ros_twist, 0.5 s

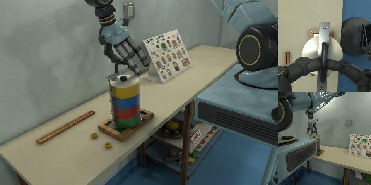R 542 153 298, -5 -28 -96, -100 -2 6, 6, tips 0 -17 157, 30 95 176, 0 12 159, -30 103 174. Base. Camera -72 759 592, 59 -67 -45, -76 -64 -4

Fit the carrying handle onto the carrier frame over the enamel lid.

twist: {linear: {x: 0.000, y: 0.002, z: -0.009}, angular: {x: -0.02, y: 0.00, z: 0.00}}
gripper: {position: 0.000}
thumb: {thumb_x: 0.000, thumb_y: 0.000, thumb_z: 0.000}
index: {index_x: 0.000, index_y: 0.000, index_z: 0.000}
middle: {middle_x: 0.000, middle_y: 0.000, middle_z: 0.000}
ring: {ring_x: 0.000, ring_y: 0.000, ring_z: 0.000}
cmd_vel: {linear: {x: 0.000, y: 0.000}, angular: {z: 0.000}}
